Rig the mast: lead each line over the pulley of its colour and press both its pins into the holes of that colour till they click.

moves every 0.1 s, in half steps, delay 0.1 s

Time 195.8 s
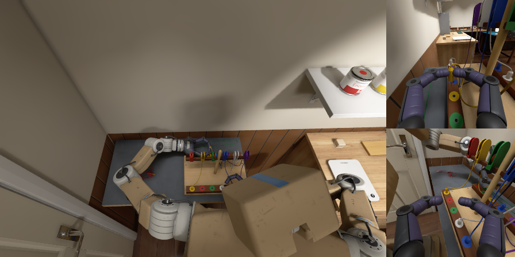C556 R528715316409530528530500595027t500478630i500522630e649694305 L520728369599512499499500400004t500511629i500491630e428700317

L507540494
L503520497
hold
hold
hold
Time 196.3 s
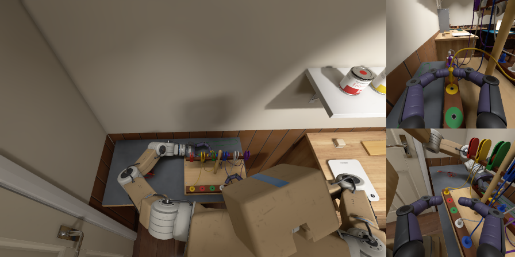C556 R528715316409530528530500595027t500478630i500522630e649694305 L520733368599512499499500400004t500511629i500491630e430702317

hold
hold
L500496500
hold
hold
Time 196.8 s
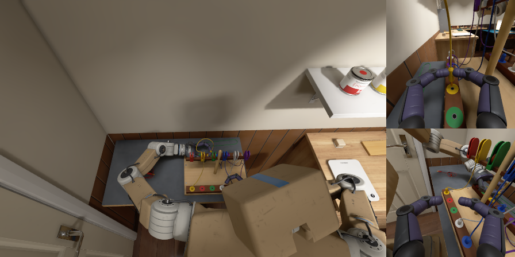C556 R528715316409530528530500595027t500478630i500522630e649694305 L520733369599512499499501400004t500511629i500491630e430702317

hold
hold
hold
hold
hold
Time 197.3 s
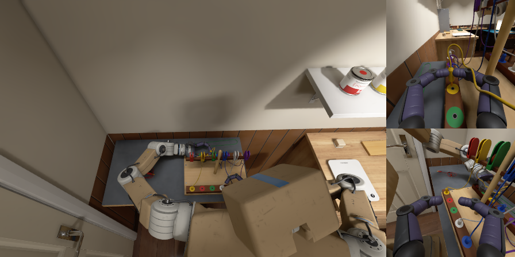C556 R528715316409530528530500595027t500478630i500522630e649694305 L520733369599512499499501400004t500511629i500491630e430702317

hold
hold
hold
hold
hold
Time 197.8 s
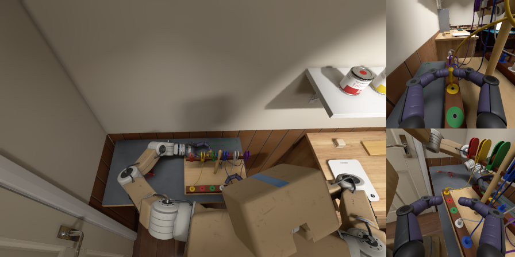C556 R528715316409530528530500595027t500478630i500522630e649694305 L520733369599512499499501400004t500511629i500491630e430702317

hold
hold
hold
hold
hold
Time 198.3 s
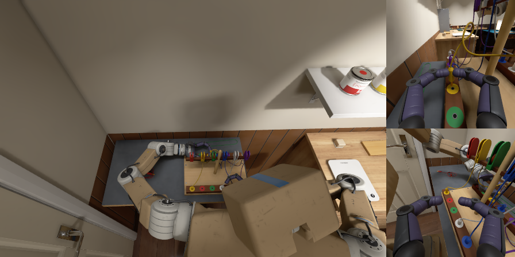C556 R528715316409530528530500595027t500478630i500522630e649694305 L520733369599512499499501400004t500511629i500491630e430702317

hold
hold
hold
hold
hold
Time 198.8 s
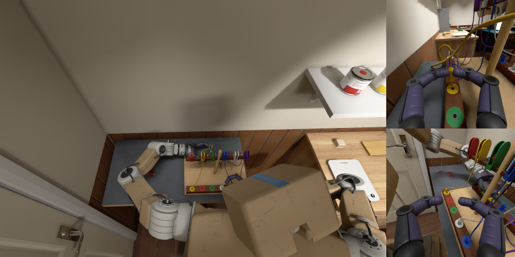C556 R528715316409530528530500595027t500478630i500522630e649694305 L520733369599512499499501400004t500511629i500491630e430702317

hold
hold
hold
hold
hold
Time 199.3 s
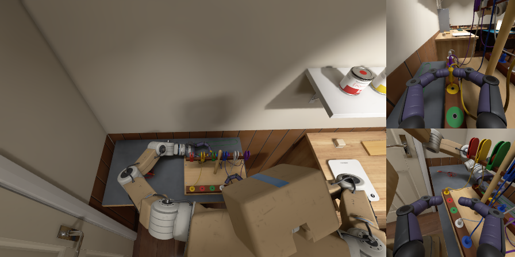C556 R528715316409530528530500595027t500478630i500522630e649694305 L520733369599512499499501400004t500511629i500491630e430702317

hold
hold
hold
hold
hold
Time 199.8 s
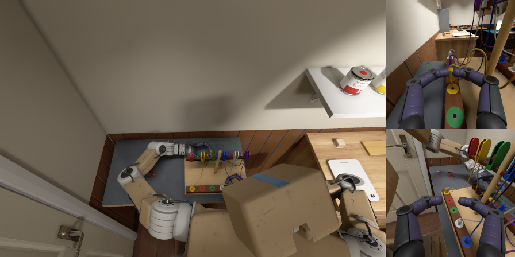C556 R528715316409530528530500595027t500478630i500522630e649694305 L520733369599512499499501400004t500511629i500491630e430702317

hold
hold
hold
hold
hold
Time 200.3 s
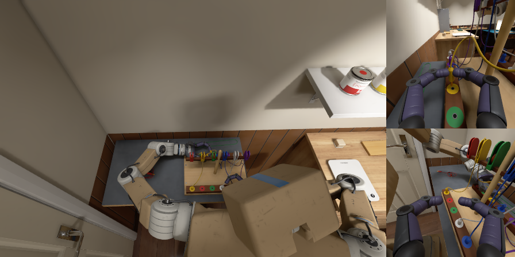C556 R528715316409530528530500595027t500478630i500522630e649694305 L520733369599512499499501400004t500511629i500491630e430702317

hold
hold
hold
hold
hold
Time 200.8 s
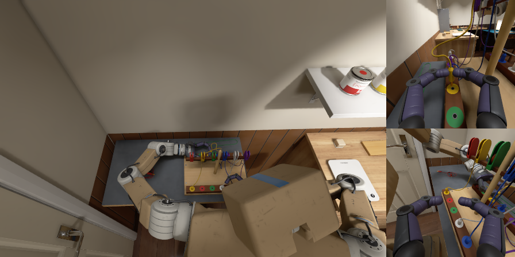C556 R528715316409530528530500595027t500478630i500522630e649694305 L520733369599512499499501400004t500511629i500491630e430702317

hold
hold
hold
hold
hold
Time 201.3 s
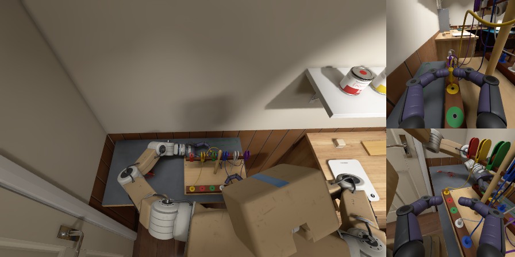C556 R528715316409530528530500595027t500478630i500522630e649694305 L520733369599512499499501400004t500511629i500491630e430702317

hold
hold
hold
hold
hold
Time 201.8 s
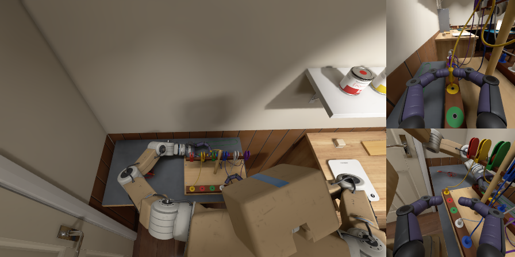C556 R528715316409530528530500595027t500478630i500522630e649694305 L520733369599512499499501400004t500511629i500491630e430702317

hold
hold
hold
hold
hold
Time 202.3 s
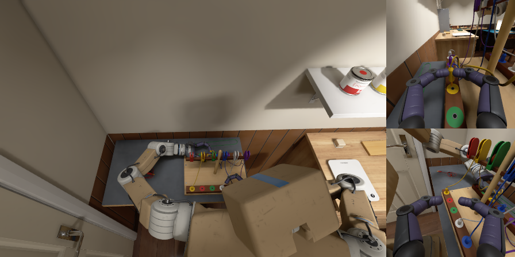C556 R528715316409530528530500595027t500478630i500522630e649694305 L520733369599512499499501400004t500511629i500491630e430702317

hold
hold
hold
L502502494
L502508494
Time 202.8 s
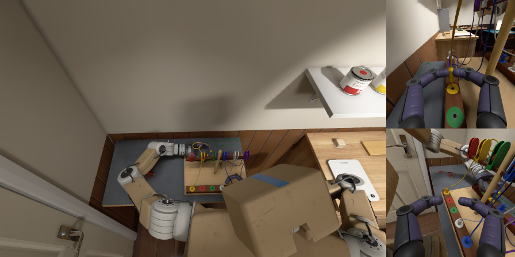C556 R528715316409530528530500595027t500478630i500522630e649694305 L520734368599513499499501400004t500511629i500491630e430702317

L502510494
L501506496
L501504496
L499504497
L497502497
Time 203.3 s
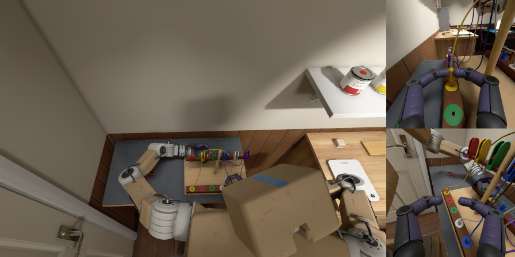C556 R528715316409530528530500595027t500478630i500522630e649694305 L520736368599512499499500400004t500511629i500491630e431703317

L494502498
L494502498
L494502498
L496506499
L496510499
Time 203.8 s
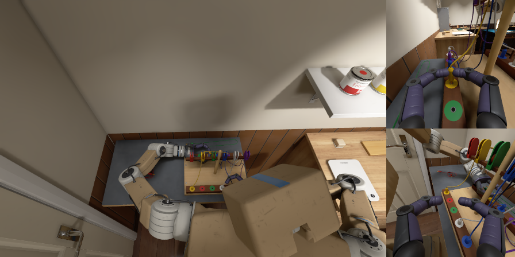C556 R528715316409529528530500595027t500478630i500522630e649694305 L519737368599512499499501400004t500511629i500491630e431703318

L499514497
L499514497
L497516497
L497520497
L499522497
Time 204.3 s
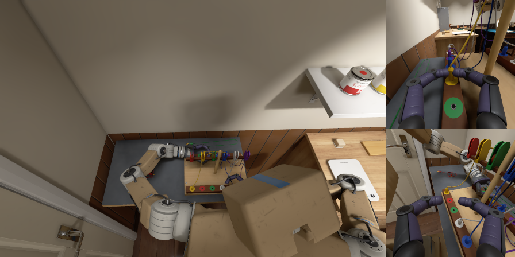C556 R528715315409529529530500595027t500478630i500522630e649694305 L519740368599512499499501400004t500511629i500490630e433703318

L499518497
hold
hold
L499508497
L499502497
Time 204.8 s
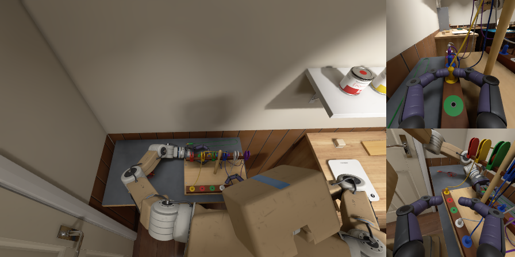C556 R528715316409529529530500595027t500478630i500522630e649694305 L519740368599512499499501400004t500511629i500491630e433703319

L499502497497498501500
hold
hold
L500498496t500486491i500523484
L501496496t500495497i500509495
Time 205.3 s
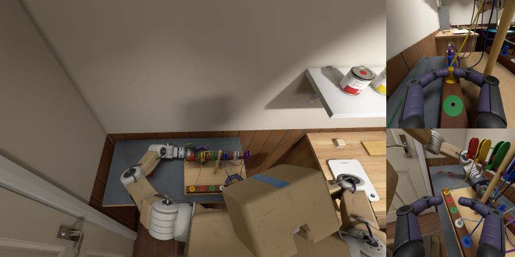C556 R528715316409529528530500595027t500478630i500522630e649694305 L519740368599512500500500400004t500511629i500490630e432704318

Lt500501500i500499500
L503496497t500503500i500497500
L503496497t500505500i500496500
L503494497t500516500i500483499
L501488496t500522505i500470508
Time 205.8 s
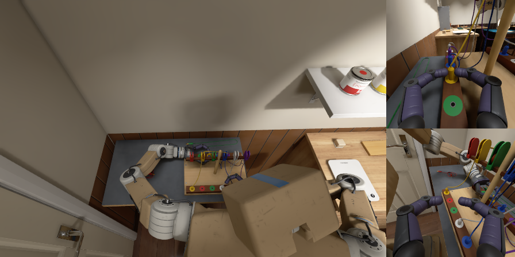C556 R528715316409530528530500595027t500478630i500522630e649694305 L519740368599512500500500400019t500519630i500484631e432704317

L500480494t500520510i500475511e489490500
L501476492t500512510
L502476494i500496504
L506476496t500501502
L510478496
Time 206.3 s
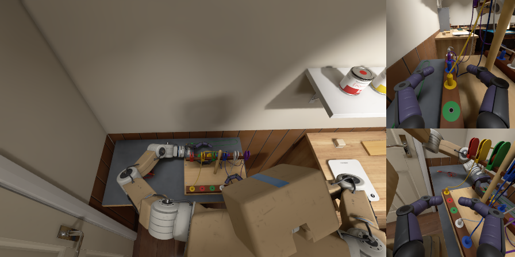C556 R528715316409530528530500595027t500478630i500522630e649694305 L519735367599512500500500400064t500540641i500459642e429702316

L515480495
L517482496
L520486497t500502500
L522488500
L522488500
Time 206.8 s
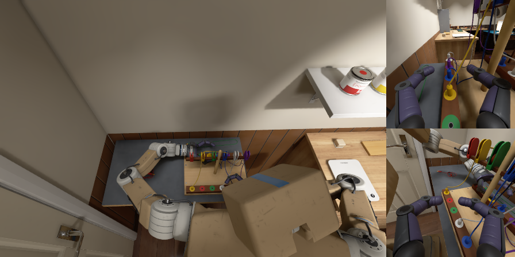C556 R528715316409530528530500595027t500478630i500522630e649694305 L524732367599512500500500400065t500541641i500459642e430702317

L520484499
L519474501
L517462505
L519452507
L520448508
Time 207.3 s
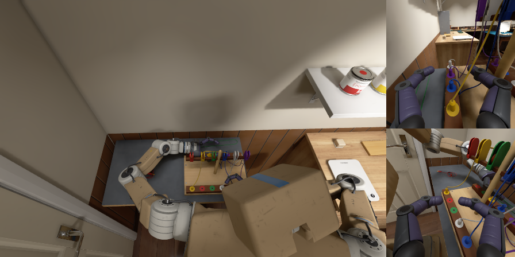C556 R528715316409530528530500595027t500478630i500522630e649694305 L528725369599512500500500400065t500541641i500459642e431701319

L520444508
L519444507
L517442507
L517446505
L516450504
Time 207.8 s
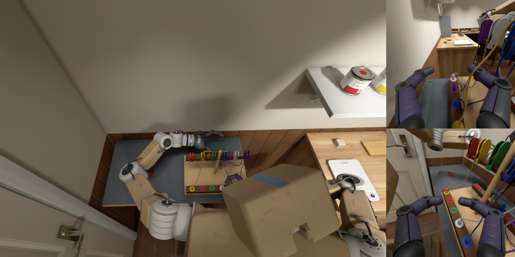C556 R528715316409530528530500595027t500478630i500522630e649694305 L533711371599512500500500400065t500541641i500459642e433698322

L512460503
L508476501
hold
L501496498
hold
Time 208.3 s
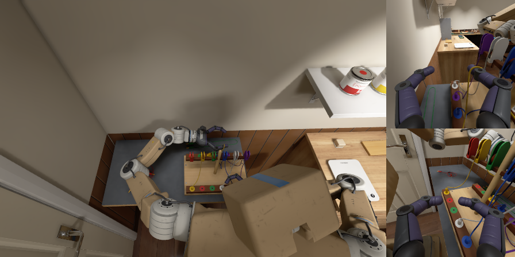C556 R528715316409530528530500595027t500478630i500522630e649694305 L534706372599512500500500400065t500541641i500459642e433697324

hold
hold
hold
L500500496
hold
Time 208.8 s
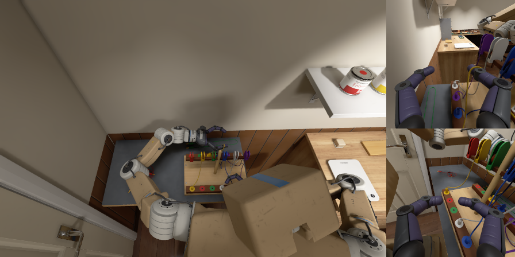C556 R528715316409530528530500595027t500478630i500522630e649694305 L534706372599512500500500400065t500541641i500459642e433697324

hold
hold
hold
hold
hold
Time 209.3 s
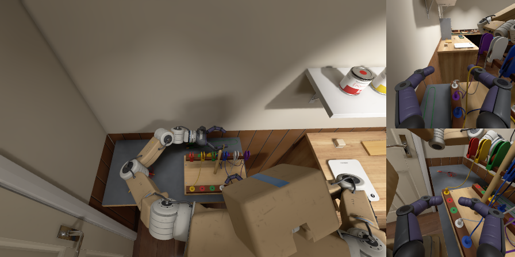C556 R528715316409530528530500595027t500478630i500522630e649694305 L534706372599512500500500400065t500541641i500459642e433697323

hold
hold
hold
hold
hold
